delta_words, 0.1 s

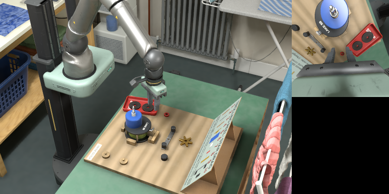R 23 1070 1200, 0 100 0, -56 0 83, 34. Camera 1190, -1 65 76, 100 1 0

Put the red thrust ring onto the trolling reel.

R right 30 down 32 away 22 tipaway 0
